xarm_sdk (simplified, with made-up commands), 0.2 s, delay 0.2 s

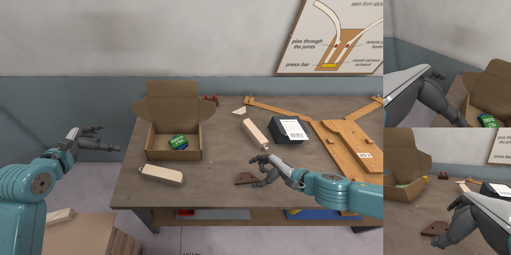R 415 -220 838, 7 61 -79, 99 -12 0, 52, tips 15 1 124, 15 93 126, 6 44 74. L 461 260 981, 55 -61 -57, -74 -67 0, 72, tips 15 12 123, 16 -106 124, 6 -44 75. Base. Head 0 48. Camera 139 0 1383, 67 0 -74, 0 -100 0
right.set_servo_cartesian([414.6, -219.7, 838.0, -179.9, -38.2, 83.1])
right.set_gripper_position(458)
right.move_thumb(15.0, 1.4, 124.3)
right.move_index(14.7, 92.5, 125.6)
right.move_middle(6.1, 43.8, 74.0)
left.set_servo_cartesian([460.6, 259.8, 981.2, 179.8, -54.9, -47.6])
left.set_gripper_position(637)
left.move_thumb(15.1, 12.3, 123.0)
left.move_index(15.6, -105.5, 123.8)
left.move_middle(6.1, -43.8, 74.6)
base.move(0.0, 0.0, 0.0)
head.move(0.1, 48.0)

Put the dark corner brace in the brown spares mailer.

right.set_servo_cartesian([415.7, -209.6, 802.3, -179.9, -38.1, 83.0])
right.set_gripper_position(367)
right.move_thumb(15.0, 10.3, 124.7)
right.move_index(14.7, 84.8, 125.6)
right.move_middle(6.1, 43.9, 73.5)
left.set_servo_cartesian([460.7, 259.9, 981.0, 179.7, -54.9, -47.6])
left.set_gripper_position(634)
left.move_thumb(15.1, 11.9, 123.1)
left.move_index(15.8, -105.6, 124.2)
left.move_middle(5.7, -43.4, 74.8)
base.move(0.1, 0.0, 0.0)
